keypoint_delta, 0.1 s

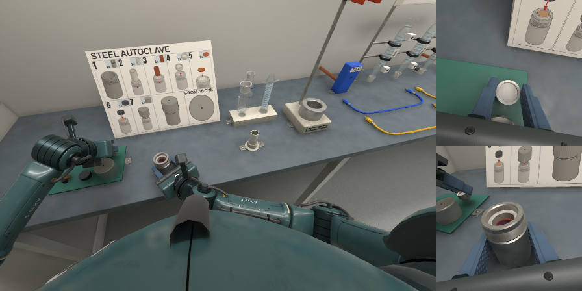R -175 461 312, -66 30 69, 73 0 69, 49. L -366 443 361, -13 75 65, 98 2 18, 33. Base. Head -7 49. Camera 492, 0 76 65, 100 0 0

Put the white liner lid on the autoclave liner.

R500499500507500506493500493 L505471496506500497520500507 B500500500
